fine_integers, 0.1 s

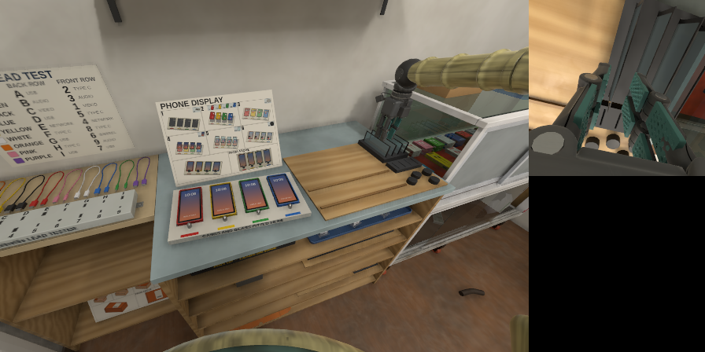R 907 -486 962, 1 0 -100, 32 -95 1, 26. Base. Camera 135 0 1391, 76 1 -65, 1 -100 0
90700,-48561,96228,30951,5123,71,2597,0,0,0

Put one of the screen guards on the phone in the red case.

91028,-48427,95560,30952,5123,71,2596,-16,3,2
